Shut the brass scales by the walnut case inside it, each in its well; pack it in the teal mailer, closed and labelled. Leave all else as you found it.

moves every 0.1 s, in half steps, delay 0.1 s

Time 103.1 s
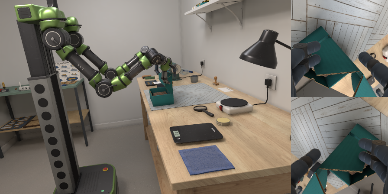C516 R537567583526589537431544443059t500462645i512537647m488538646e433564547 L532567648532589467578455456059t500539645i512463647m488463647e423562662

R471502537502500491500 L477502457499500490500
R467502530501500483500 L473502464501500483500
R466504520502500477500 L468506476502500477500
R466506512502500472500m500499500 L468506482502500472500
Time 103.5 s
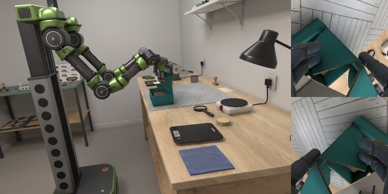C516 R533567588532587538434549443059t500461645i512537647m488538646e429567549 L529567642538587468575451456059t500539645i512463647m488462647e419565660

R466510504504500470500 L466510491502500470500
R465512500503500468500 L465514494503500468500
R462516497505500465500m500498500 L463518496503500466500
R460520497503500462500 L461520495503500462500
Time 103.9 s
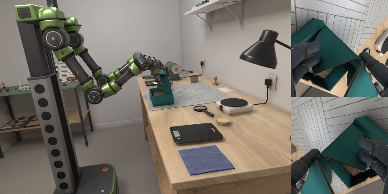C516 R527569589549577539446563445059t500461645i512537647m488538646e413575548 L523569640555577469563437454059t500539645i512463647m488462647e403574657

R458524498505500459500 L459524495503500460500m500501500
R458528498504500457500 L457526496504500457500t500500501
R460532497504500455500 L460530497504500455500
R462534497504500455500t500501500 L462534497504500455500
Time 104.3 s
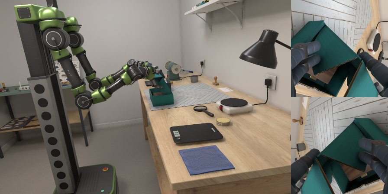C516 R522573588565564541461575446059t500461645i512537647m488538646e399579546 L518573639571564471547426453059t500539646i512463647m488462647e390578656

R466536497504500457500m500498500 L466536497502500458500t500499500
R470536496503500460500 L470534498503500460500
R476532497502500464500 L475530501502500464500
R480528497503500468500 L480526502501500468500
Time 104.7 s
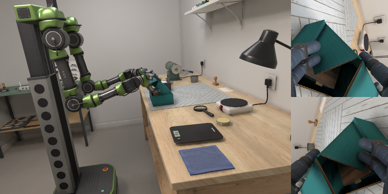C516 R516578588579544542482583447059t500461645i512537647m488537647e385581545 L512579639585545471527417451059t500539646i512463647m488463647e376581655

R487520498503500476500 L486518502502498477500
R491512498502502485500t500502500 L492512500501498483500
R496504499
hold
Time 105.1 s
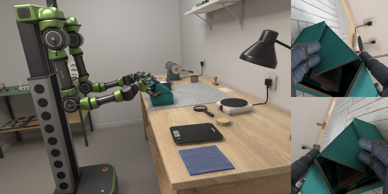C516 R514582588585533542493586449059t500461645i512537647m488537647e380582544 L510582639590532472516414451059t500539646i512463647m488463647e371582654

hold
Lt500499499
Rm500499501
R498498499499498502500t500498500i500504500m500504501
R496492495490498515500t500488500i500513500m500514500
R494486487482498530500t500486500m500516499 L496498499
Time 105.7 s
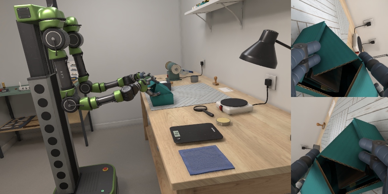C516 R514582588584534542492585448062t500460646i512539647m488539647e380582544 L510582639591532472516414451058t500538645i512463647m488462647e371582654

R494480481475500543500
R494478481471502552500t500497500m500503500
R493476483470502561500m500499500 L496498501t500500501
R494472487470504569500
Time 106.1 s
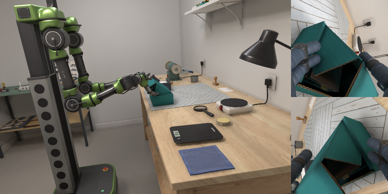C516 R513579585571560536473572436086t500448646i512550647m488552647e384582544 L510582639591532472516414451059t500539645i512463647m488463647e371582654

R495468489470504577500
R496464493470504582500m500499500 Lt500499500
R497458503471504581500 Lm500500499
R497456520475500578500
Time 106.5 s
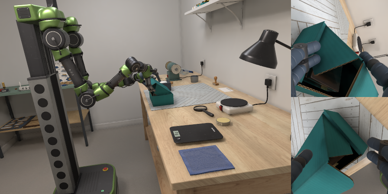C516 R512575583537590522446540426084t500448646i512550647m488551647e405578547 L510582639591532472516414451059t500539646i512463647m488463647e371582654

R495460539478498575500
R490468559482498561500 Lt500498500
R486480581488498537500
R481490599494500514500 Lm500501501
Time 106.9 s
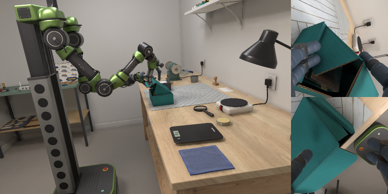C516 R510569590496599509436505423084t500448646i512550647m488550647e430565555 L510582639591532472516414451059t500539646i512463647m488462646e370582654

R479498608 Lt500498499
R480504597501502496500 L496498501
R480512568 L499496502
R479520535502502493500 L503490510
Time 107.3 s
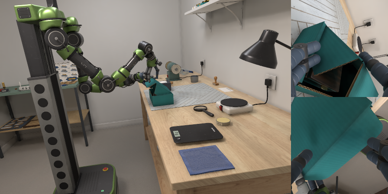C516 R507569608494600508436502423084t500448646i512550647m488550647e433562564 L510582639591532472516414451059t500539645i512463647m488463647e370582654

R481522512502500493500 L509482518499500498500
R482520503502500493500 L525474520507506504500t500499500m500499500
R487512500 L543470511521518521500m500499500
R492508500t500501500 L568470497536532539500t500501501
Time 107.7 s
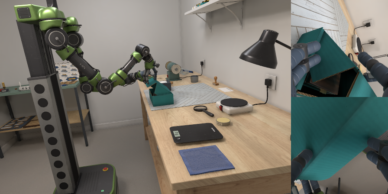C516 R505572611498600509436505424085t500448646i512550647m488550647e428564565 L513579642590534471516416449057t500537645i512463647m488463647e373582654

R496506499499500498500 L594474479547540555500
R498506499500500494500 L607484467552544558500
R495506497502500485500 L604494455551548554500
R493506498503498480500 L590514445546550543500
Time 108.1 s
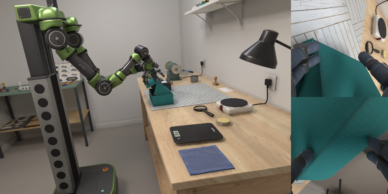C516 R504574611502600509436508424084t500449646i512550647m488550647e425567564 L531577637562570466521443421059t500539646i512463647m488462647e410571659

R491506498503498476500 L580544437539552528500
R493508498503498476500 L566570433530552518500
R493510498505500474500 L550584436525548514500
R496510499505500474500 L529584444520542511500
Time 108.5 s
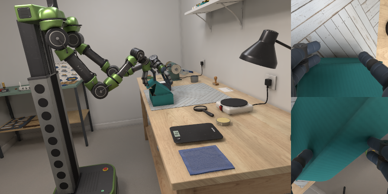C516 R504575611516598511438519424084t500449646i512550647m488550647e418571562 L544587626540585467501463407059t500539646i512463647m488462647e434552657

R496510499503500474500 L509576452515534508500
R499512498503500474500 L492560465510526507500
R502512499502500477500 L484538480
R504514501503500480500 L483518492
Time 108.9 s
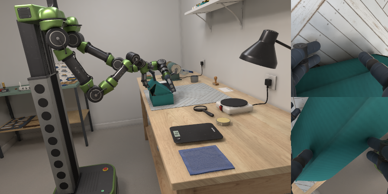C516 R504577611531594513442530424084t500449646i512550647m488550647e410575559 L544599619530589467486470406059t500539646i512463647m488462647e444541654

R509514502502500485500t500501500i500499500 L485506498
R515516500 L489502499
R521518502499500504500 L492500500
R528518502498500515500 L494500500
